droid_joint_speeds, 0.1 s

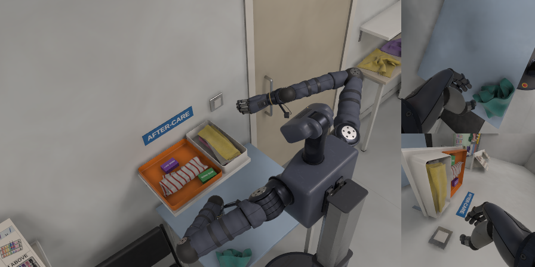R joints 112 61 -102 130 52 -32 -18, 539 -116 563, 91 3 -42, -3 100 0, 35, tips 15 22 124, 21 72 125, 4 72 125, -13 73 122, -27 74 110. L joints 48 71 -87 127 52 -64 30, 297 277 173, -42 27 -86, -72 47 50, 30, tips 15 -25 124, 21 -69 125, 4 -69 125, -13 -70 122, -27 -72 109. Torso joints 875. Base. Camera -460 776 1763, 60 -37 -71, -63 -77 -13

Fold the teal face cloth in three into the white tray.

[-0.04, 0.08, 0.02, 0.06, -0.10, 0.01, 0.03, 0.64, 0.000, 0.000, 0.000, 0.000, 0.000, 0.000, 0.000, 0.000, 0.000, 0.000, 0.000, 0.000, 0.000, 0.000, 0.000, -0.02, 0.04, 0.00, -0.04, -0.03, 0.03, 0.02, 0.69, 0.000, 0.000, 0.000, 0.000, 0.000, 0.000, 0.000, 0.000, 0.000, 0.000, 0.000, 0.000, 0.000, 0.000, 0.000, 0.000, 0.000, 0.000, 0.00]
